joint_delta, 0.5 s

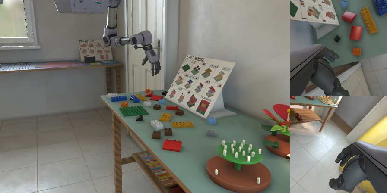R joints -42 71 85 48 -11 34, 319 -676 164, 0 0 -100, 97 -26 0, 43, tips 15 18 125, 23 76 126, 5 76 126, -11 40 66, -27 38 59. L joints -29 11 126 -4 -89 -1, 220 355 151, -46 26 -85, -88 -2 47, 96, tips 15 12 123, 26 -105 124, 5 -106 125, -16 -106 122, -39 -101 104. Torso joints 576. Base. Camera 1390 -949 428, -66 71 -26, 73 68 0

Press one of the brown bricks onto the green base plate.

R500500500499500501500t500500500i500499500m500500500r500500500l500500500 L500500500501499500500l500499499 B504489529
